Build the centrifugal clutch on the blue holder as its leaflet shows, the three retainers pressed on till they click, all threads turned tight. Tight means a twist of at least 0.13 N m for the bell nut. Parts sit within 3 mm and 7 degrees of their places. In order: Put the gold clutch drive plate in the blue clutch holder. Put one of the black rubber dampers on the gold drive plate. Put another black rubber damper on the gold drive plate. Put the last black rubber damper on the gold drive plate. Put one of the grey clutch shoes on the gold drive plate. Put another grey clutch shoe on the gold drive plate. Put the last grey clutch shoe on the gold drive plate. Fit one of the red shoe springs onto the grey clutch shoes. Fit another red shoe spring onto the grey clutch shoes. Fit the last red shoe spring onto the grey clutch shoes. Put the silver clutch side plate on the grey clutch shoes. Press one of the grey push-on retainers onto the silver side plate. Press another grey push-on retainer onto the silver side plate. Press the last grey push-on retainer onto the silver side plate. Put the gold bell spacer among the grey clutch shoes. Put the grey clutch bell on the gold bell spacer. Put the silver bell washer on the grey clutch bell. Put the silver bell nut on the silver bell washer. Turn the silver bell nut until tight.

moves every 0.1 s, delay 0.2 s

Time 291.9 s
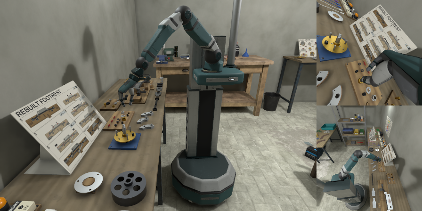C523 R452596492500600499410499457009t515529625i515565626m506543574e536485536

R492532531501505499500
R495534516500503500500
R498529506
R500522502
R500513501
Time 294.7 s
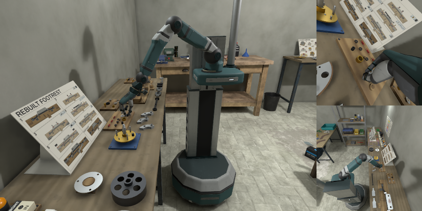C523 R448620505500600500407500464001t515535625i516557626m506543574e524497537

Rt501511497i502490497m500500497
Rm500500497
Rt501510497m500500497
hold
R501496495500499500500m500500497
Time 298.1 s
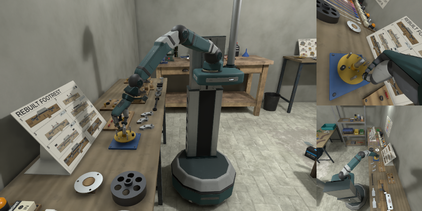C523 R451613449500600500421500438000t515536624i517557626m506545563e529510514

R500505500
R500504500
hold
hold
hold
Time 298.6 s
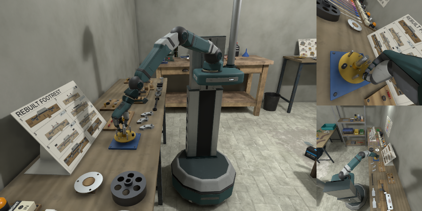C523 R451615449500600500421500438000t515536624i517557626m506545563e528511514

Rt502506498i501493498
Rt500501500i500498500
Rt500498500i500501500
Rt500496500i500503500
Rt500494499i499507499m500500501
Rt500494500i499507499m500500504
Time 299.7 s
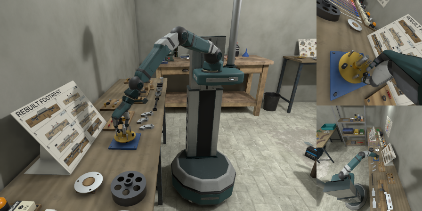C523 R451615449500600500421500438010t515529624i516564625m507543569e528511514

Rm500500503
hold
R500498502t500499500
R499491507500501500500
R497486515500502500500
R494490530500505500500
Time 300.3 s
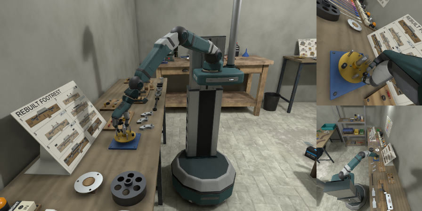C523 R451614450500600500421500439010t515529624i516564625m507544574e528510515

R491497542500507500500
R490500546500507500500
R491502544500507500500
R493504538500506500500
R494506530501505500500
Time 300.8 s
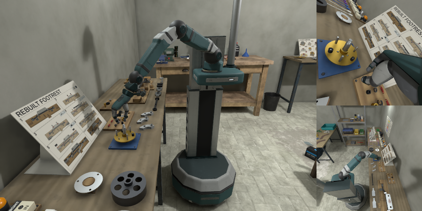C523 R447611468500600500415500447010t515529624i516564625m507544574e527503522

R495507521
R497506513500502500500
R499503506500501500500
hold
hold
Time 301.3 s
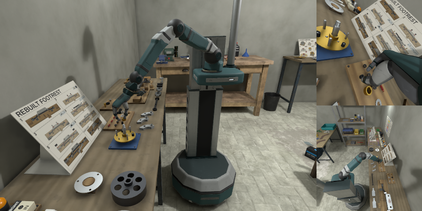C523 R445614480500600500412500453010t515529624i516564625m507544574e525502528

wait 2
R500504500
R500509500
R500511499
R500511499
R500509500
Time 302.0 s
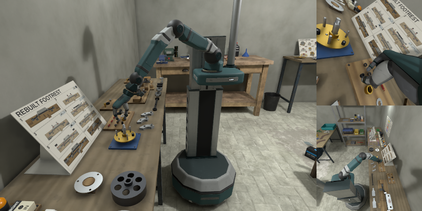C523 R445617480500600500412500453010t515529624i516564625m507544574e524504527

R500507500
hold
hold
hold
Rt500505500i500496500
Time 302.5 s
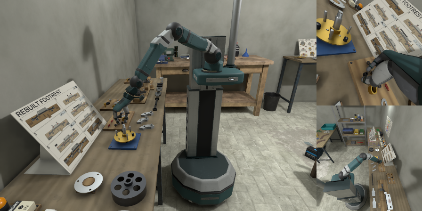C523 R445621480500600500412500453010t515529624i516564625m507544574e523506527

hold
Rt500505500i500496500
Rt500505500i500496500
Rt500504500i501496500
Rt500505500i501496500
Rt500502499i500499499
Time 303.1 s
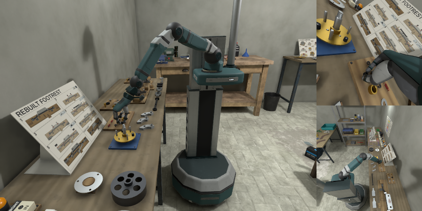C523 R445621480500600500412500453002t515535625i516559625m507544574e523506527

Rt500506498i500495498m500500499
Rt501509497i501491497m500500497
hold
Rm500500497
Rt501509497m500500497
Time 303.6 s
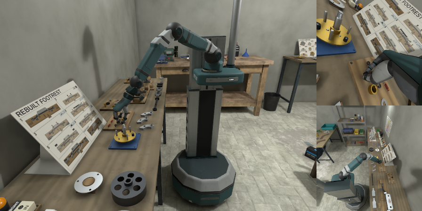C523 R445621480500600500412500453000t515536624i516558625m507544573e523506527

Rm500500497
Rm500500497
hold
R503495503m500500497
R507486508500501500500
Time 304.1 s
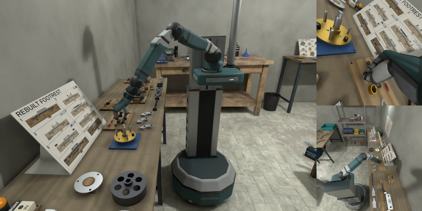C523 R445621480500600500412500453000t515536624i516558625m507544567e523506527

R511476515
R516470522500502500500m500500497
R518466525500503500500
R519465526500503499500
R518468524501502499500
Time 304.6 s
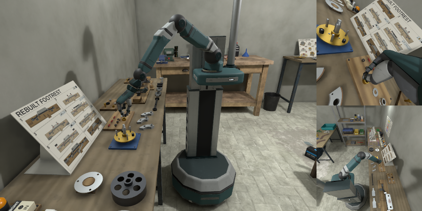C523 R450610487499600500411499455000t515537624i516558625m507544564e528496531

R515474520501502499500
R511480515
R507486510500501499500
R504492507500501500500
hold
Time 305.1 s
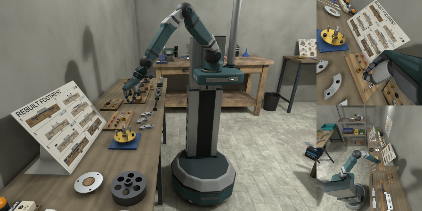C523 R458595498500600500409500458000t515537624i516558625m507544563e540480540

hold
hold
R500500499 B503500499
B510500497
B522500495
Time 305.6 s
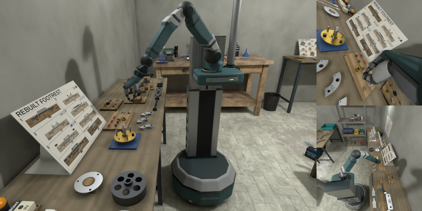C523 R459594499500600500409500459000t515537624i516558625m507544563e540479540

B534500494
B544500492
B552500490
B558499489
B563499488
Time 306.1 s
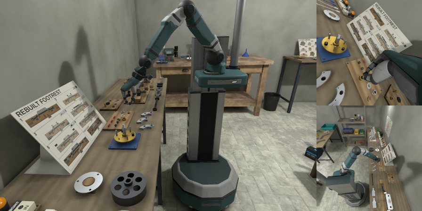C523 R457594483500600500408500461000t515537624i516558625m507544563e539479522

B566499488
B567499489
B565499488
B561499489
B554500490
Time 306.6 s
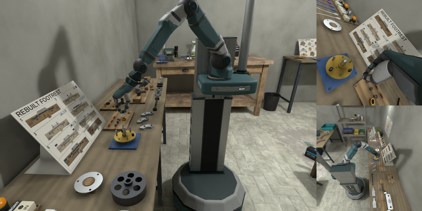C523 R452594454500600500406500465000t515537624i516558625m507544563e536479489

B547500492
R501500501 B537500493
B526500494
B515500497
hold
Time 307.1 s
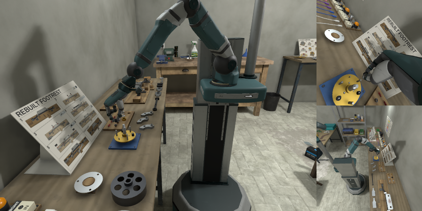C523 R448594435500600500405500468000t515537624i516558625m507544563e533479468

hold
hold
hold
hold
R501490500
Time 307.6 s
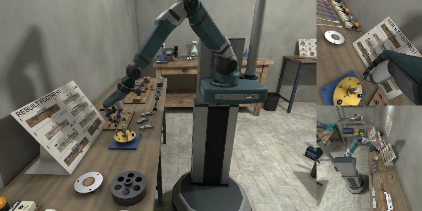C523 R448594434500600500405500468000t515537624i516558625m507544563e533479467

R502483499
R505496496500499500500
R507517494
R505531495500499499500
R502535498
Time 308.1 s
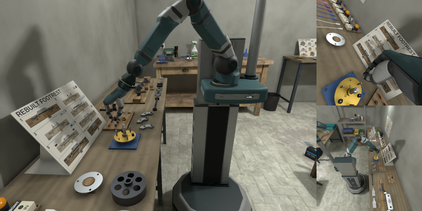C523 R450594433500600500405500467000t515537624i516558625m507544563e534479466

R501533499
R500527500
R500519500
R500512500
hold
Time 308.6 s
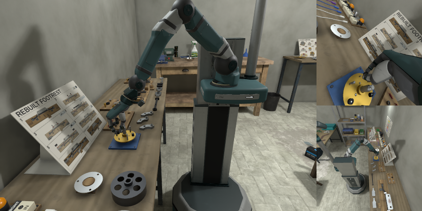C523 R450609432501600500406501467000t515537624i516558625m507544563e526486463

hold
R500500500
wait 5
R500501499500499501500
R501502499
R501504499
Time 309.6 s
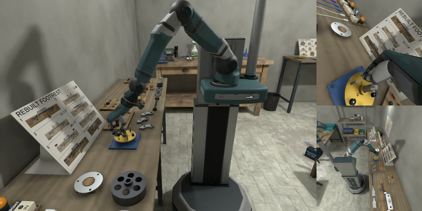C523 R450611432500600500406500467000t515537624i516558625m507544563e526487463

R500505500
R500506500
R500506500
R500506500
R500506500
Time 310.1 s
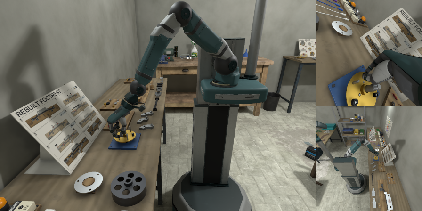C523 R450614432500600500406500466000t515537624i516558625m507544563e524489462

R500504500t502508498m500501500
hold
hold
Rt501506498i501494498
Rt500502499i500498499
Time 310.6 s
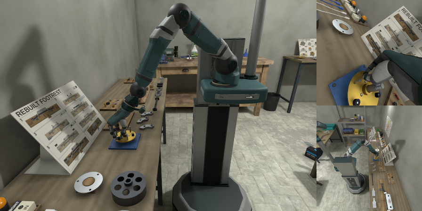C523 R450615432500600500406500466000t516536624i516558625m507545563e523490462

Rt500499500i500501500
Rt500497500i500504500
Rt500495500i500505500
hold
Rm500498503
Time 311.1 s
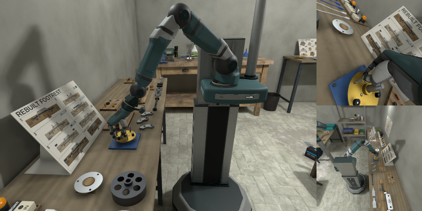C523 R450615432500600500406500466005t516533624i516561625m507545563e523490462

Ri499501500m500499503
Rm499499507
Rt499499500m499500505
hold
Rm500500502
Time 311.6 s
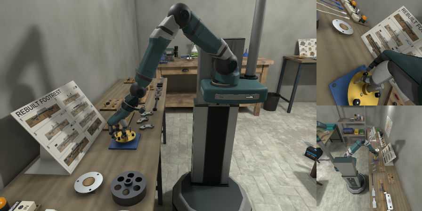C523 R450615432500600500406500466008t516530624i515564625m506544569e523490462

Rm500500502
R500499500m500500502
R500494500m500500502
R500488500m500500502
R500486500m500500502
R500488500m500500502
R500492500
